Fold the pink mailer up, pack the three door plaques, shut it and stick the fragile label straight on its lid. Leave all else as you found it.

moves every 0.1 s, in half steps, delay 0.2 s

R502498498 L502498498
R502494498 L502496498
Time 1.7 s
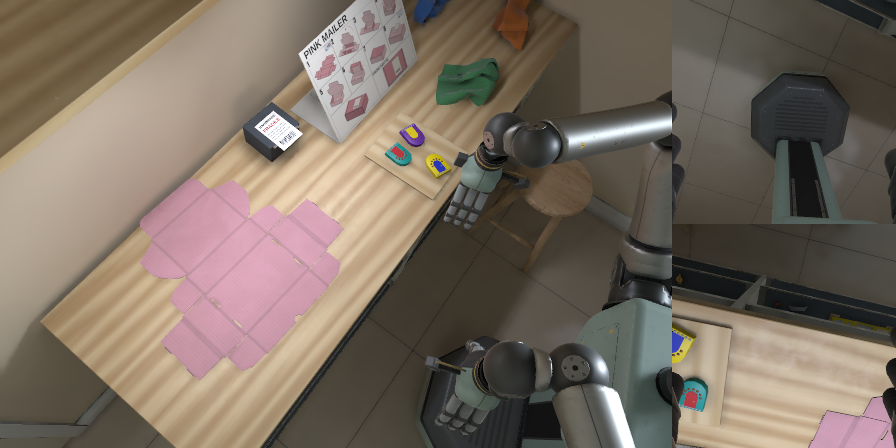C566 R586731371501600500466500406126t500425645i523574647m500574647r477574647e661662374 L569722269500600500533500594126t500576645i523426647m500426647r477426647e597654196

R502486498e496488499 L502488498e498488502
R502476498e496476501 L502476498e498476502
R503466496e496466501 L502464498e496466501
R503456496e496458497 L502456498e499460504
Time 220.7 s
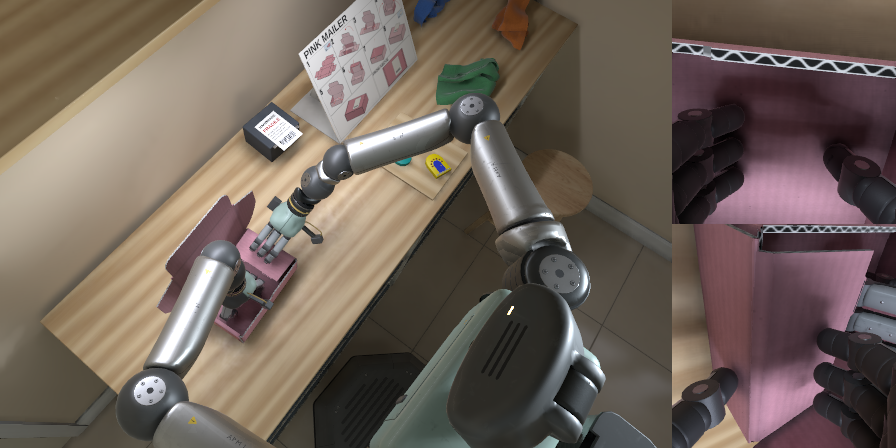C566 R471773353447578466472446420048t500461646i523530647m500526647r477526647e577686389 L456789324500600501449501414051t500535645i523467646m500466646r477467646e442686257

R488520500538516494500
R488520500536516494500 Lm500502501r500500501
R490522500532516493500t500504499i500495499m500497500r500497500e427490473
R490522500530516491500e423494466
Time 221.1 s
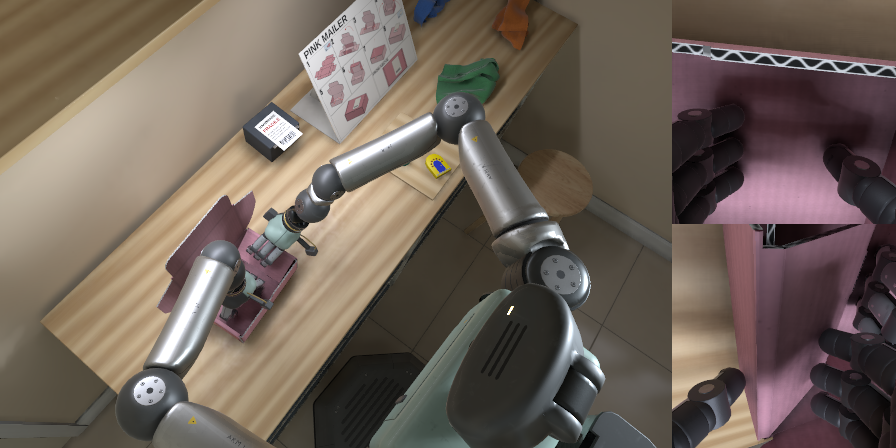C566 R469778354448585494462471412041t500466645i523530647m500524646r477524646e568684387 L456789324500600501449501414051t500535645i523467646m500466646r477467646e442686257

R490520498528516489500i500495500r500497500e422504458
R490520498525516484500t500503500i500495500m500498500r500498500e417506451 Lm500502500
R492518499520514479500t500503500m500498500r500498500e420504448 Lt500496501i500501500
R494512499514512480500t500505500i500495500m500497500r500497500e435504452
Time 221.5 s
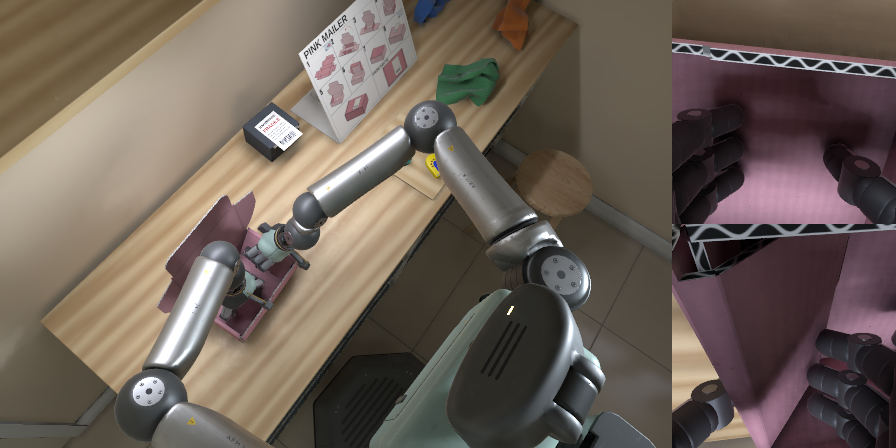C566 R467782355455587519451494413036t500469644i523528646m500522646r477521646e553683380 L456788324501600501449501414051t500535645i523466647m500466647r477467647e442686257

Rt500506499m500497500r500497500e462500471 Lm500503500
Rt500507499i500496500m500497500r500497500 Lr500501500
Rt500509498i500495499m500496499r500496499
Rt500509498i500495499r500496499
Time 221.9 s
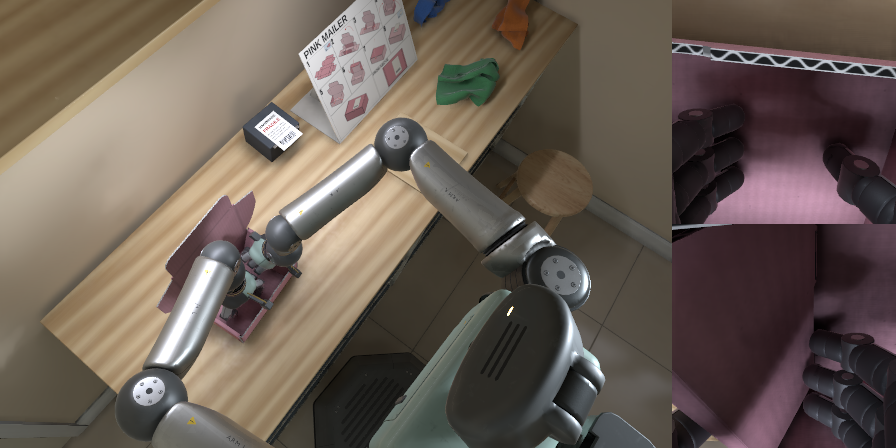C566 R466785356468589532444509418032t500470644i523524646m500519646r477519646e540683371 L456788324500600501449501414050t500534645i523467647m500467647r477467647e442686258

Rt500510498i500494499m500496499r500496499
Rt500510498i500494499m500496500
R497500495t500508498i500495499m500497500
R497500495t500505499i500498499m500499500r500501500 Lt500496500
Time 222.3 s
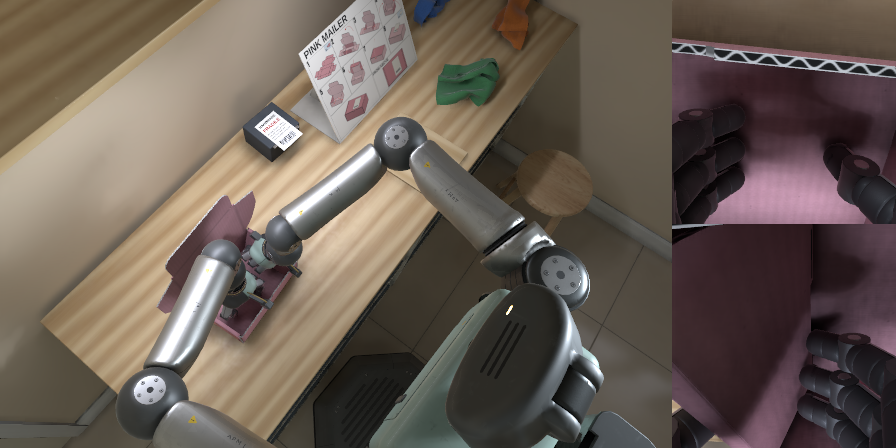C566 R466785356468589532444509418027t500473644i523522646m500517645r477514645e540683371 L456788324500600501449501414050t500535645i523467647m500467647r477467647e443686258

Rt500502500i500500501m500501500r500502501
Rt500507499i500498500m500499500r500500501
R500500500496498501500t500515496i500494499m500495499r500496499
R504498503493496503500t500517495i500493498m500494498r500495498
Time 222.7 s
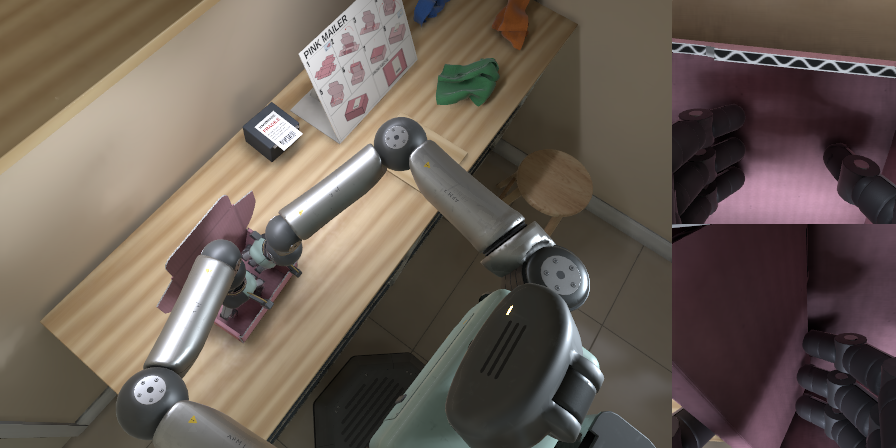C566 R466785356468589532444509418026t500472644i523521646m500516646r477514645e540683371 L456788324500600501449501414050t500535645i523467647m500467647r477467647e443686258

R503498505491494507500t500518495i500491498m500492498r500494498 Lt500496499m500502499
R504496503488492508500t500516495i500492498m500491498r500494499
R506492503486492508500t500516494i500491497m500490497
R505490507486492508500t500517494i500489497m500489496r500492498 Lm500499500
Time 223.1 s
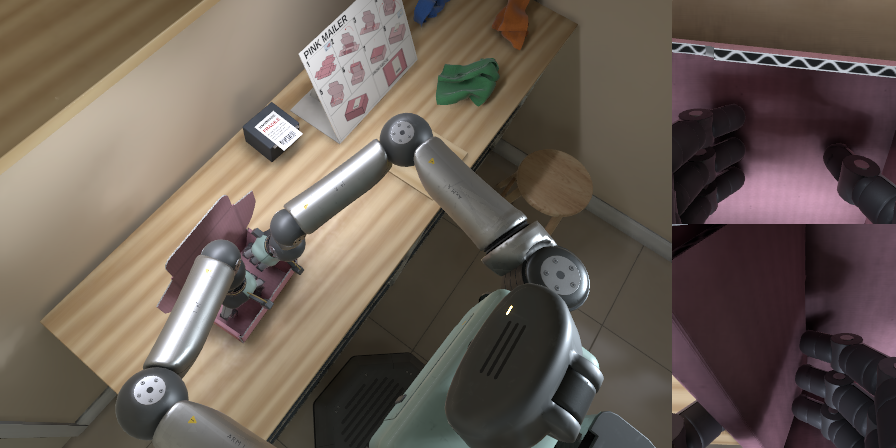C566 R467785357465590528445505416020t500477644i523518646m500514646r477511644e544683374 L456788324500600501449501414050t500535645i523467647m500467647r477467647e443686258

R507490507488492510500t500518494i500488497m500488496r500491497
R507488509490492512500t500518493i500488496m500487495r500490496
R508488512489490514500t500519492i500486495m500486494r500489495
R508488512490492512500t500519492i500485495m500485494r500488495 Lr500501500
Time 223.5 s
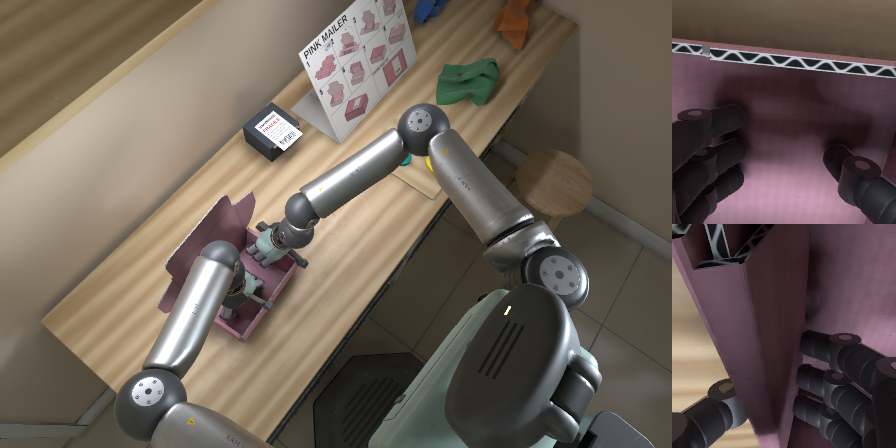C566 R468784357458589517450493413017t500480644i523518647m500514646r477511646e553683380 L456789324501600501449501414049t500535644i523467646m500468646r477467646e442686257

R507490509488492510500 Lt500497501
R505494507491494507500t500520492i500486495m500486495r500489496 Lt500499501
R503496505495496503500t500521491m500486495 Lt500500502
Rt500521490i500486494m500485494r500488494 Lt500501502
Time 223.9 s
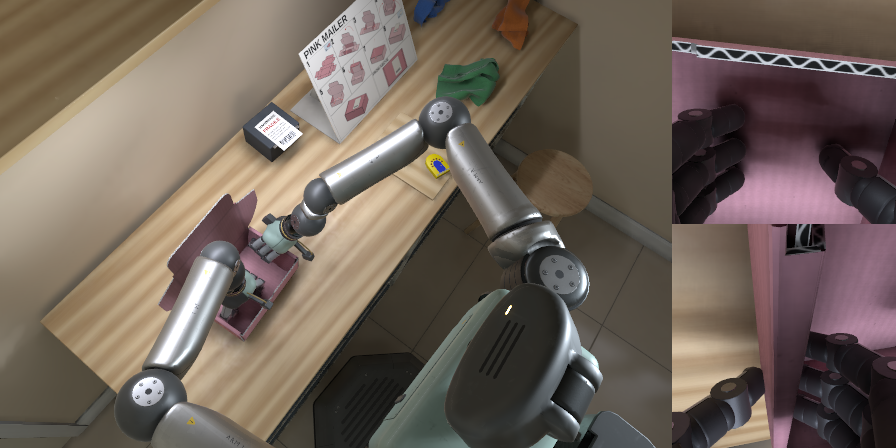C566 R469782358450586506457481412014t500481643i523516646m500512646r477509645e564685385 L456789324501600502449502414046t500531644i523467646m500468646r477467646e442686257

Lt500502502i500500501
Rt500522490i500484494m500484493r500487494 Lt500503502
R501496504500500502500t500523489i500484493 Lt500504502
R501494504495500503500 Lt500505501
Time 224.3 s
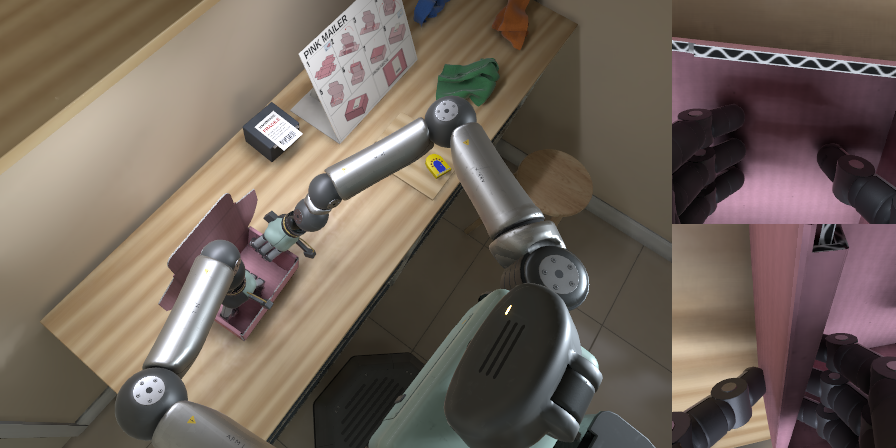C566 R469782359448586503459479411014t500481643i523516647m500512646r477509645e566685386 L456789324501600501449501414045t500531645i523467646m500468646r477467646e442686258

R503492507491500507500t500524488i500483493m500483492r500486493 Lt500506501
R503492507488500508500
R505490509488500508500t500525487m500482492r500484492 Lt500506501
R505488509491500507500 Lt500507501r500499500
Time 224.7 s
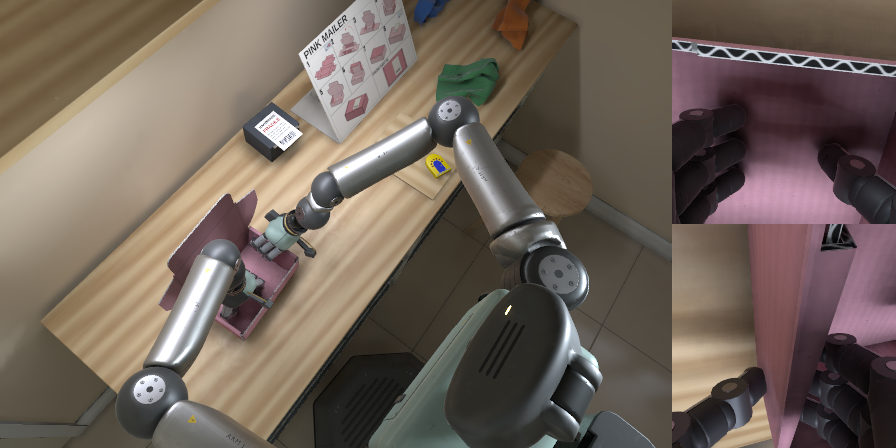C566 R469782359446584500459474412013t500482643i523515646m500512646r477509645e569686387 L456788325501600501449501414046t500531645i523468647m500468646r477467646e443686258

R503488509493500505500
Ri500488494r500483491 Lt500507502i500498501
Lt500508502r500498501
R501492506500502502500t500522489i500491496r500482491 Li500497501
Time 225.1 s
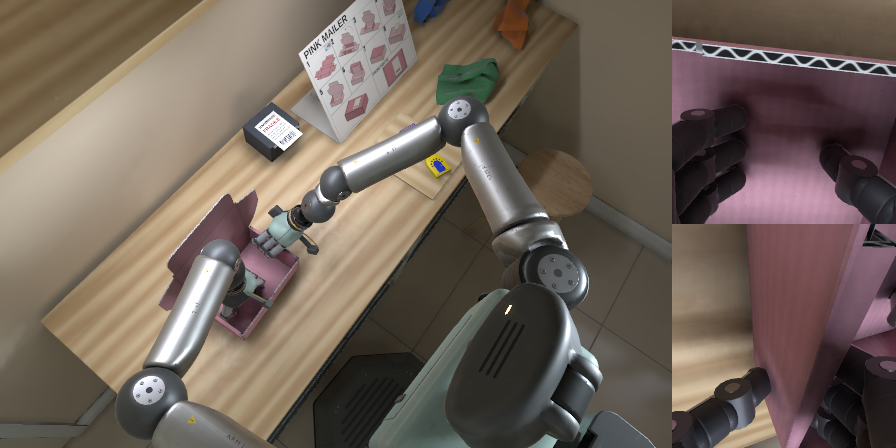C566 R470782359443582494461466414008t500484642i523510645m500509646r477509645e574688388 L456788325501600502448502414047t500532645i523468646m500468646r477468646e442686257

Rt500522490i500489496m500486494r500481491 Lt500509502
hold
Lt500510502i500496501
R499492504502502500500t500522489m500485493r500480490 Lr500497501
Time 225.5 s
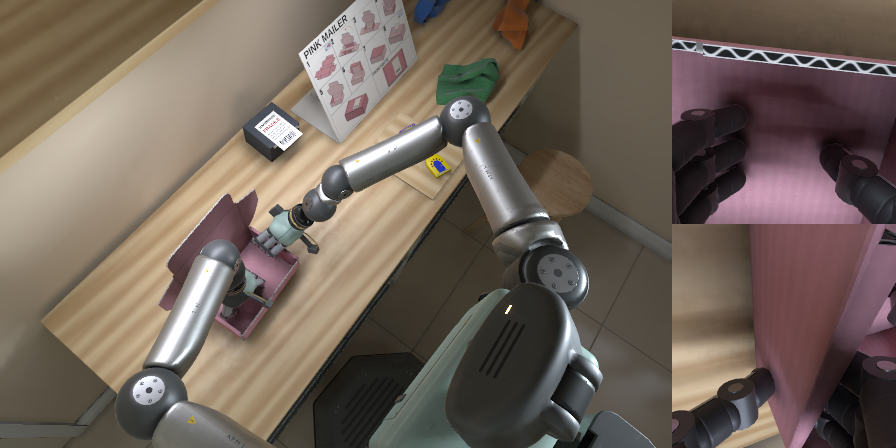C566 R470782359442581493461466414004t500486642i523507644m500508645r477509645e574688388 L456788325501600502448502414047t500532645i523468646m500468646r477468646e442686257

R498496502507502495500
R496498499514502492500 Lt500511502
R494500497518502489500 Li500496501
R497502495518500489500i500488494e454480486 Lt500511501i500496500
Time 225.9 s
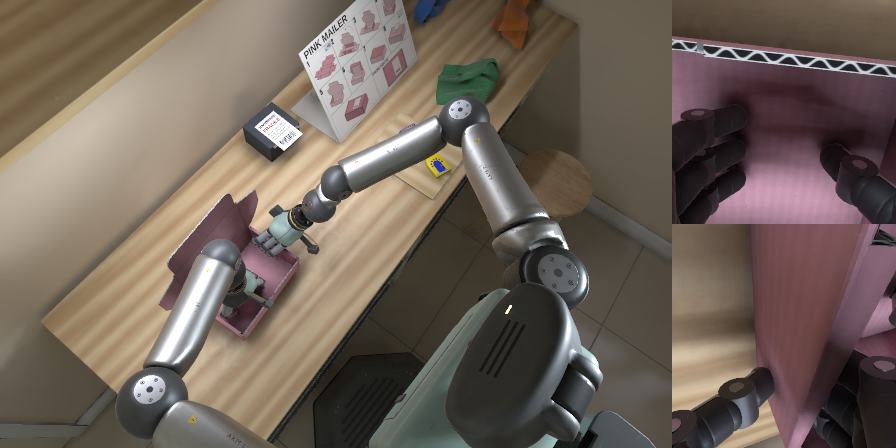C566 R470782360444582495461468414004t500486643i523507645m500508646r477508646e573688388 L456788325501600501449501414047t500533645i523468647m500468646r477468647e443686258

R497504495520500487500 Lt500512501
R497506495520500487500
R497508495520502487500 Li500498500
R497508495518502489500r500485492 Lr500497500
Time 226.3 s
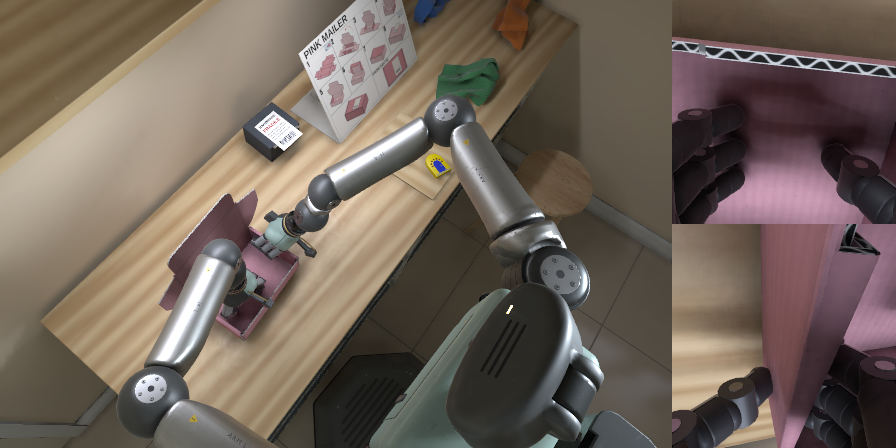C566 R469782359450587507459484410004t500486643i523508645m500507645r477506645e563684385 L457788325500600501449501414048t500534645i523466647m500468646r477467647e443686258

R496508497510500492500
R498508498 Lt500512501i500500501
Li500501500
Ri500486493m500488494r500487493
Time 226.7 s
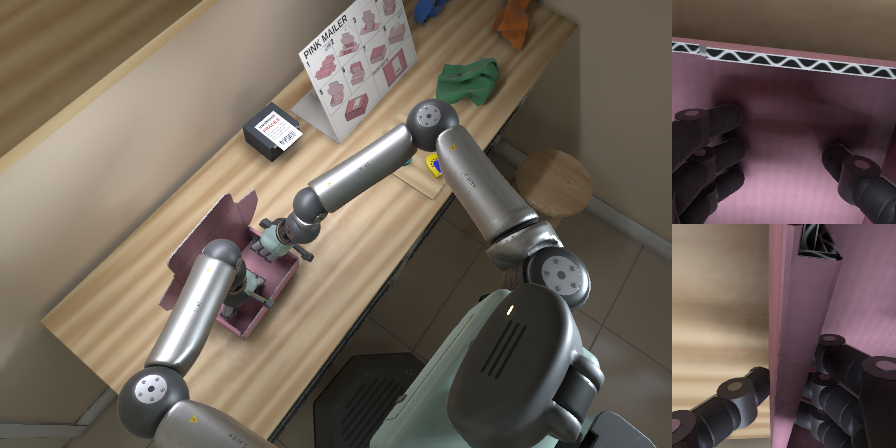C566 R469783359457589517457497410004t500485643i523508645m500506645r477504644e555682381 L457788325500600501449501414048t500534645i523465647m500468646r477466647e443686258

Rt500516493i500491496m500492496r500491496 Lt500511502
Rt500504498i500498499m500498499r500498499 Lt500500501i500502500m500501501r500501500
Rt500499500i500501500m500501500r500501500 Lt500494499i500504499m500503500r500504499
Lt500489498i500506499m500505499r500507499
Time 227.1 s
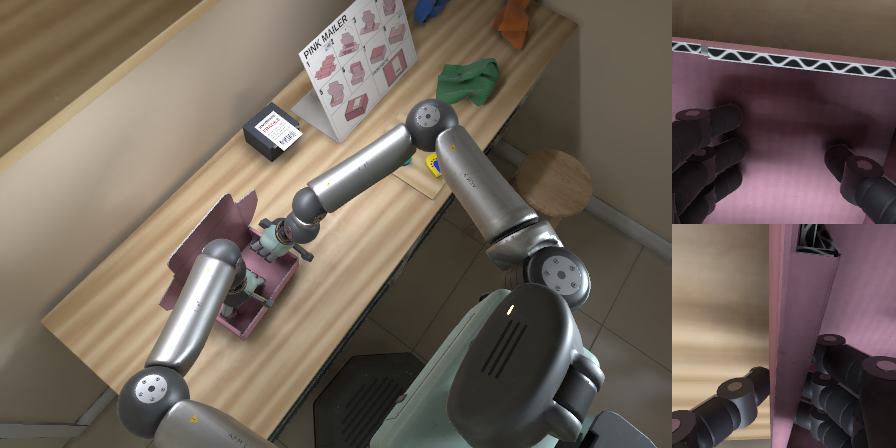C566 R469783359457589517457497410004t500485643i523508644m500506645r477504644e555682381 L457789325501600501449501414050t500536645i523465647m500468646r477465647e443686258

Ri500501500m500501500r500501500 Lt500491498r500506499
Rt500499500m500501500r500501500 Lt500494500m500505500r500503500
Rt500497500i500503500m500504500r500504500 Lt500497500i500501500m500501500r500501500
Rt500492500i500510501m500511501r500512501 Lt500499501i500500501m500499501r500500501
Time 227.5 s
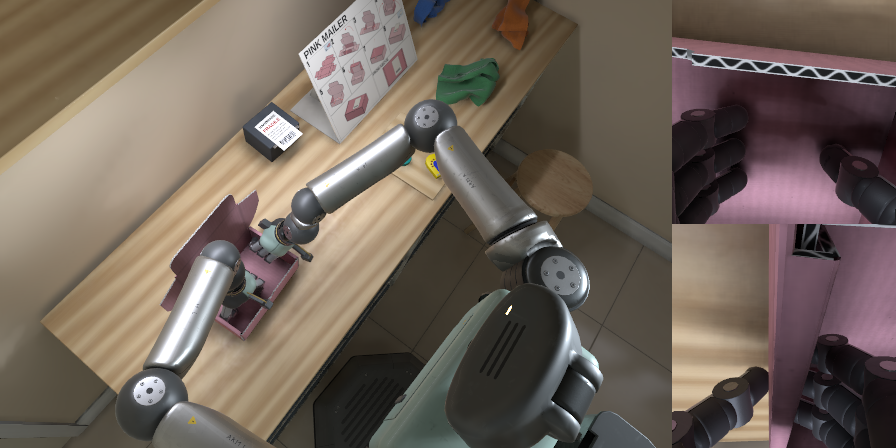C566 R469783359457589518457497410008t500482644i523510645m500508645r477505644e555682381 L456789324501600501449501414045t500532644i523469646m500469646r477469646e442686257

Rt500489501i500511501m500513501r500515502 Lt500500501i500499501m500498501r500499501
Rt500492501i500509501m500511501r500512502 Lt500501501
Rt500497501i500505501 Lt500502501
Rt500501501r500504501
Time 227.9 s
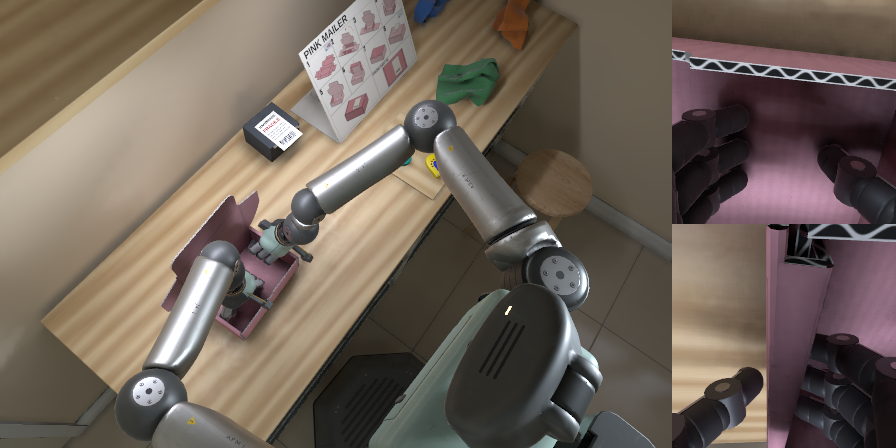C566 R469784359457589517458497410023t500476644i523518646m500517646r477515645e555682381 L456789324501600501449502414043t500531644i523469646m500470646r477469646e442686257

R502496498501504504500t500502500 Li500498500m500497500
R507488495504514513500t500503500
R510480492509520520500 Lt500503501r500498500
R507478493514514523500
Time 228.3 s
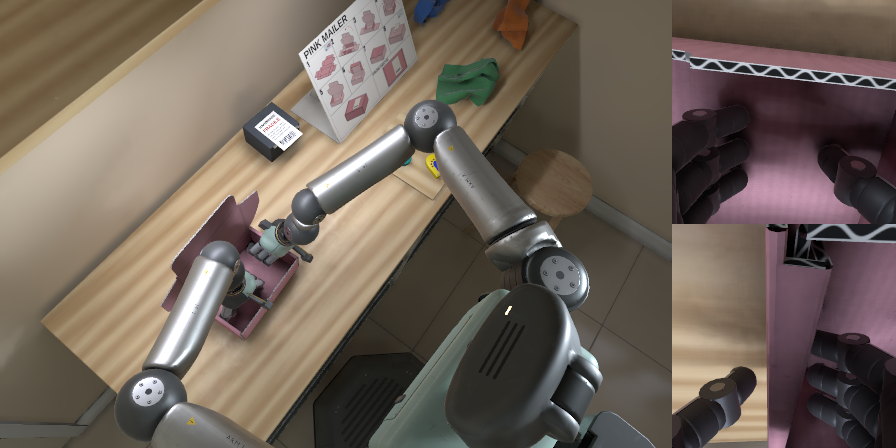C566 R469783359456588518456497410032t500473645i523522646m500522646r477522646e555682381 L456789324501600501449502414043t500531644i523470646m500470646r477469646e442686257

R501480494516506523500
R499478494520504524500e496504499 Lr500498501
R501476494520504524500e494504499
R503474494520504524500e495504495
